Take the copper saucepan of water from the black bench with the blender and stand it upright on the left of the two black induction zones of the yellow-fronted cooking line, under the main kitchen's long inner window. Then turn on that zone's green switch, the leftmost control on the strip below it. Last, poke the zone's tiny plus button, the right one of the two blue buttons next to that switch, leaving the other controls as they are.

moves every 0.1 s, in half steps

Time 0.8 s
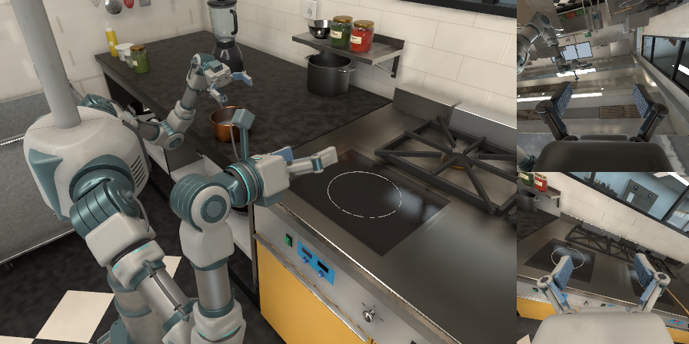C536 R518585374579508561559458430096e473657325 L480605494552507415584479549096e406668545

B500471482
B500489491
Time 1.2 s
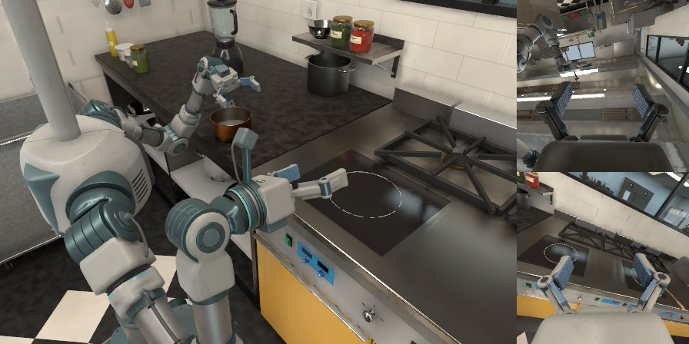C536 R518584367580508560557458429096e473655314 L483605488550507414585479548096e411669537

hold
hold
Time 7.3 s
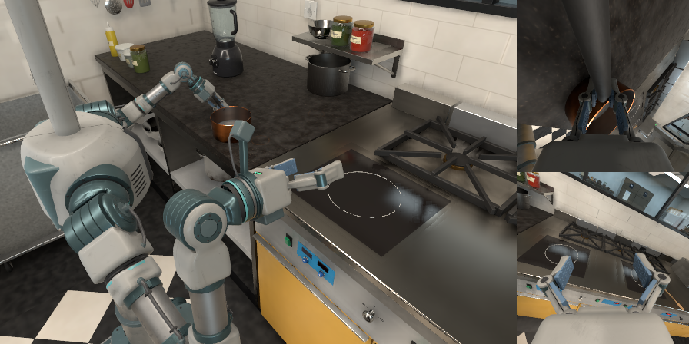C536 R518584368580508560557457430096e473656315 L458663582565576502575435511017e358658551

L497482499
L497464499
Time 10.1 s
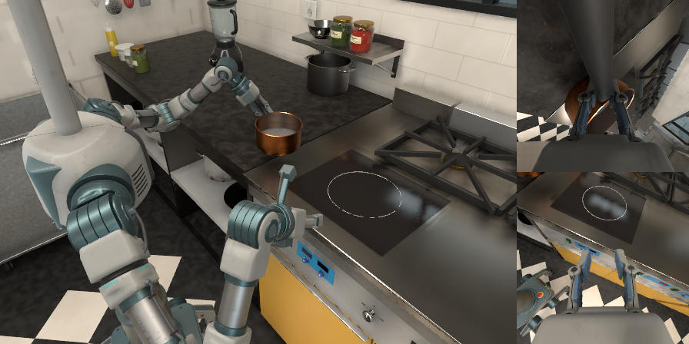C536 R518636391548560564587480454038e465666316 L504648536563578499577438512018e404653551

R484572538498496514500 L565490429
R484572538497496512490 L567490428494504496500
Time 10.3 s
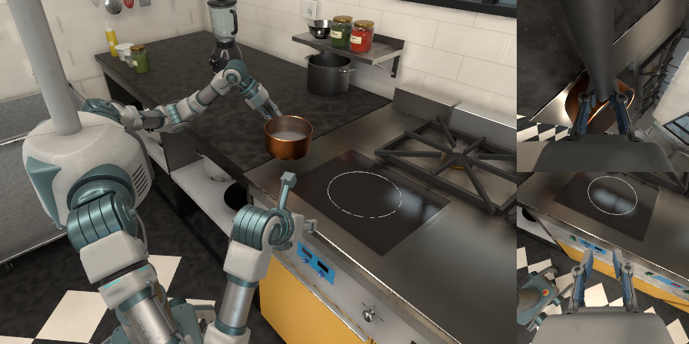C536 R517645395544563564588485455031e463669317 L512648529563578498578438512018e413652548

R481570537498496510500 L567490428e575500453
R482568539500496509490 L567490430e574500449
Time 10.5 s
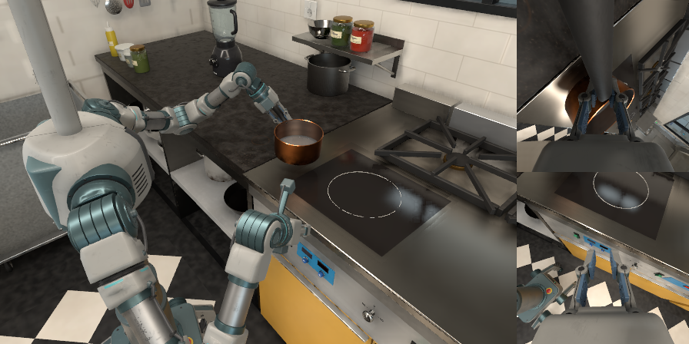C536 R515653400540565564589487457022e460672319 L520648522562578498578438511018e421652543

R482568539501498508500 L567492430e569494449
R480570539503498507492 L568492432e566490446
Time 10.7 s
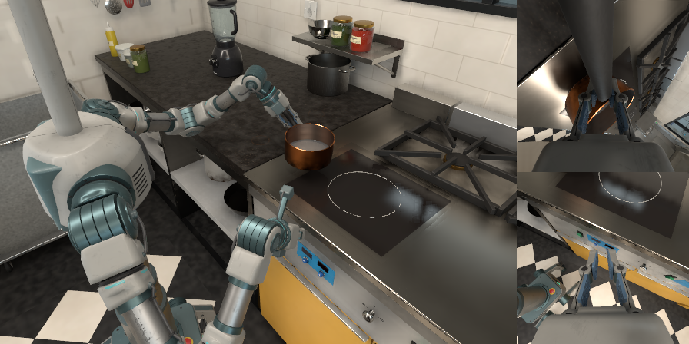C536 R514661404538566565590491457014e458676321 L528648515562578498578438511018e429651538

R479570540502500505500 L567490435e563486445
R480568539504502505497 L567492435494504496500e560484443
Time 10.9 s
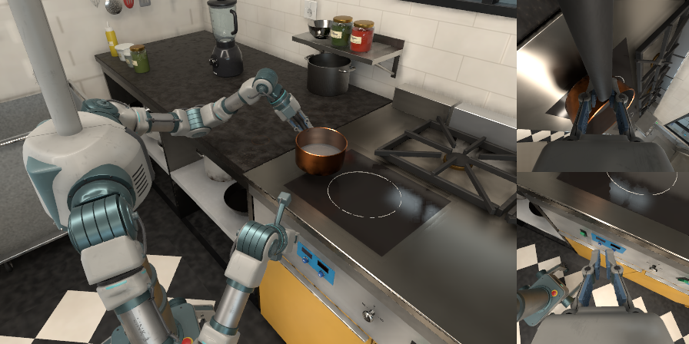C536 R512669408536566566590493457006e453680323 L536648508562578498578438511018e436649532

R480566539506502504500 L569492434
R479568540505502502495 L569494434
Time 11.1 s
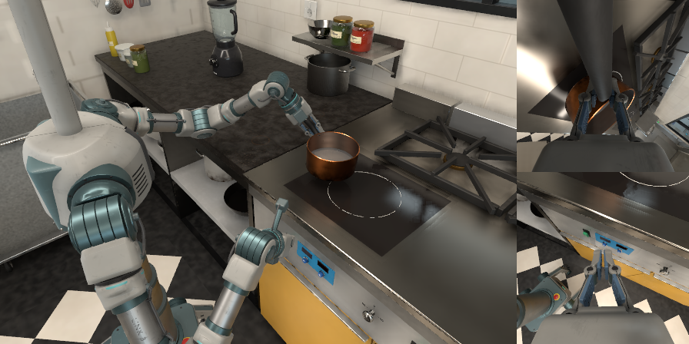C536 R510677413536565567590496456001e448684326 L544649501562578497578438510018e442647526

R479568540506504499500 L568494437
R477566541508506499500e444538536 L567494439493502494500
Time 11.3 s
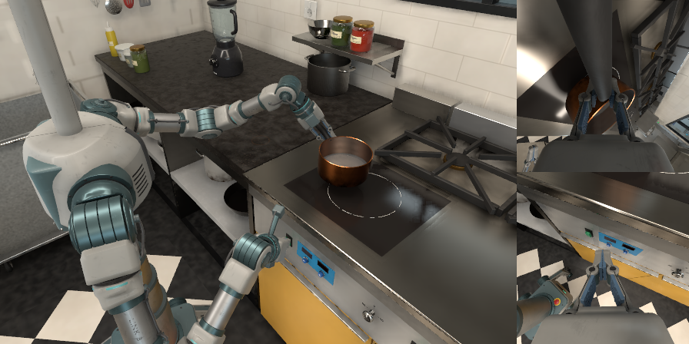C536 R508684417537563568589497455000e443688328 L553650495562578497578438510018e448644519

R478566543508506499500e439538540 L564494443
R478566543509508496500e438532539 L556496449
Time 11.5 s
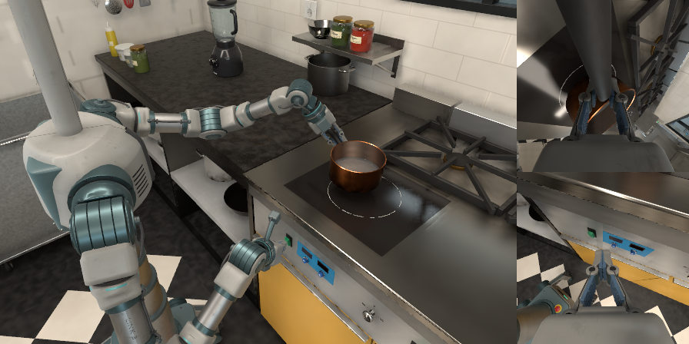C536 R507692422539561569588498452000e436692333 L560650489562578497578438510018e453640512

R475564542511510495500e433526537 L541506460
R474566540511512495500 L525518473494502496500
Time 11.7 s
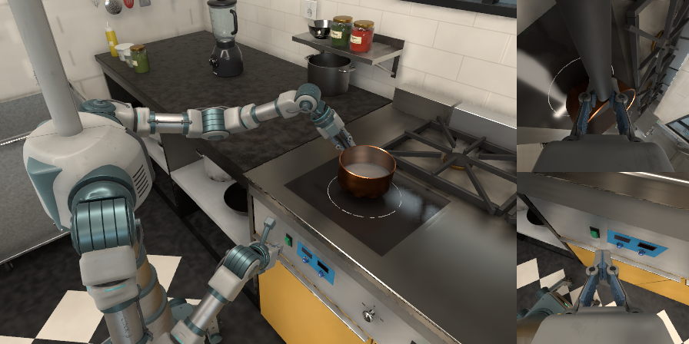C536 R504700426543557570586499449000e428695336 L565653485563578497578438510017e456637506

R474564540512512492500 L510526487
R473562538512512492500 L498528496
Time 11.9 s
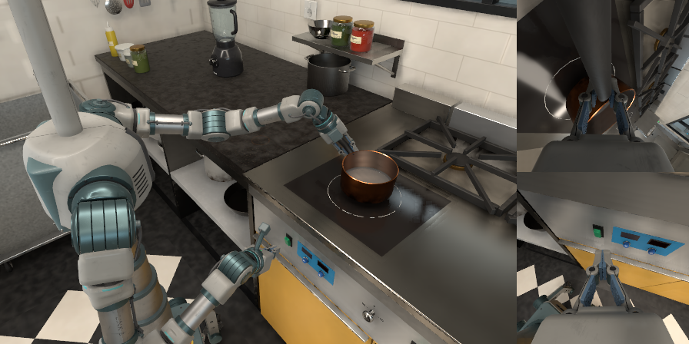C536 R502708430547553571583499445000e420697340 L566657484563578496578438510017e457638504

R475552533510512493500 L494524501
R479542527508510494500 L494512501
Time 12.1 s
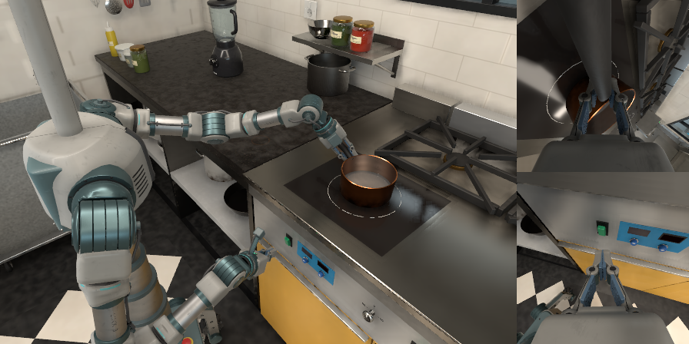C536 R500713433551549570581500441000e412698344 L566660484563578496578438509017e456640504

R484528518506506495500 L493506499
R490514511503504497500 L493504499
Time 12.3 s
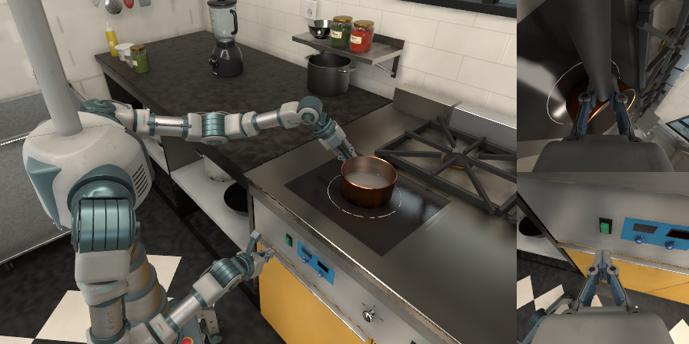C536 R499716435553547570580500440000e409698346 L566661484563577495577437511017e456641504

L493502499
R498498501
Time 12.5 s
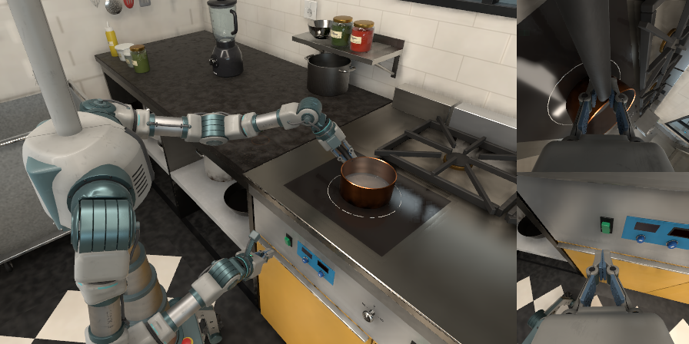C536 R498717435554547570579499439000e407698347 L566662484563577494577437511017e456641504

hold
L496494500
